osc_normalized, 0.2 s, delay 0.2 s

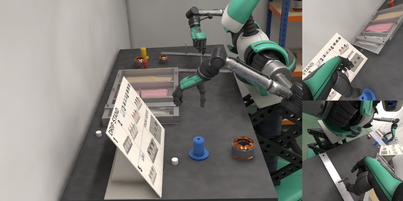R 280 -301 125, 0 1 -100, -21 98 1, 22, tips 15 21 125, 15 72 126, 6 43 74, -10 40 66, -21 39 59. L 419 432 198, 0 0 -100, -90 44 -1, 71, tips 15 -4 125, 21 -90 126, 4 -90 126, -13 -90 122, -27 -92 108. Base. Camera 539 1632 845, 2 -89 -46, -100 1 -7

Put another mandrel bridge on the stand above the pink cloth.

[-0.001, 0.006, -0.007, 0.001, -0.001, 0.036, 0.84, 0.007, 0.044, -0.012, 0.007, -0.044, -0.012, 0.001, 0.000, -0.007, 0.000, 0.000, 0.000, 0.000, 0.000, 0.000, 0.000, 0.000, 0.000, 0.000, 0.000, 0.000, -0.47, 0.000, 0.000, 0.000, 0.000, 0.000, 0.000, 0.000, 0.000, 0.000, 0.000, 0.000, 0.000, 0.000, 0.000, 0.000, 0.000, 0.000, 0.000]
